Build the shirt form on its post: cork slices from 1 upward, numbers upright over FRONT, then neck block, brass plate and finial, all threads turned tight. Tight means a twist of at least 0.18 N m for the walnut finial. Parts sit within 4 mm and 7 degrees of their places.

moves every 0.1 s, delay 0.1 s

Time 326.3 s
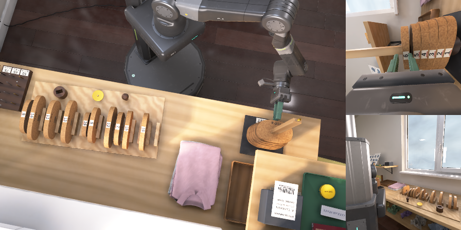C578 R616825315480500402499600500026e595737388

R479497516506493510500
R477497508508491513500
R475498502509491513500
R473499500510491513500
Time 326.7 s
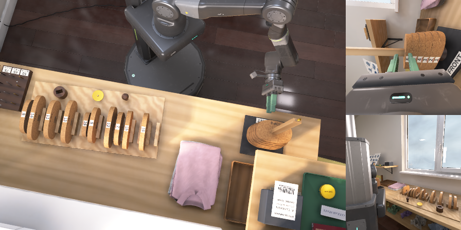C578 R609824322490506401484598508026e593728392

R470499498510491513500
R467499497511492513500
R465500496511492513500
R463500495512492512500
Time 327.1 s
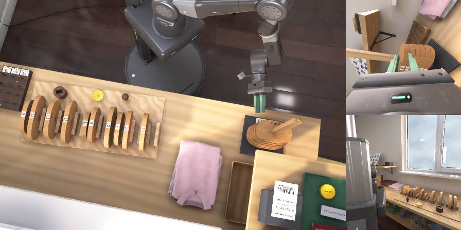C578 R595824321501523403461590520026e583716388

R460500494513492512500
R457501493513493511500
R453502493514494511500
R450502492514494510500
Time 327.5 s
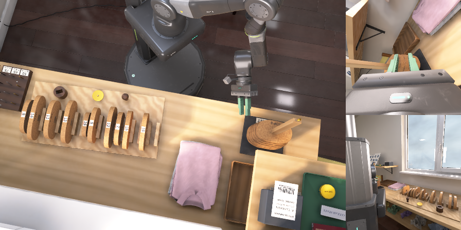C578 R580824318507539408445578529026e573707383

R448502492514494509500
R446503492515494509500
R445502492514494508500
R445502492513495507500
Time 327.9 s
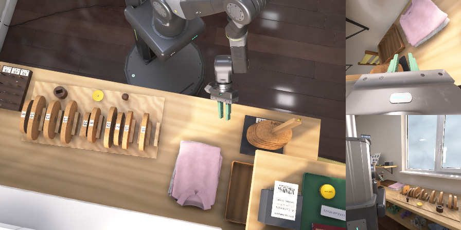C578 R558826315508559420431561539026e555698374

R446503493513496506500
R446503493513496506500
R445503494512495505500
R445502494511495505500
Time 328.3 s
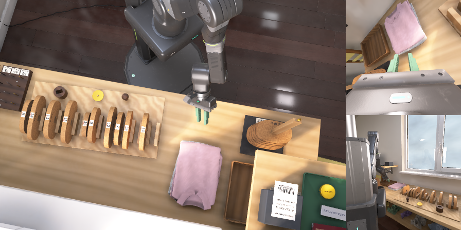C578 R534827311507574433423546544026e534691368

R445503496511495505500
R445502496511494504500
R445503497511494504500
R444503499510494504500
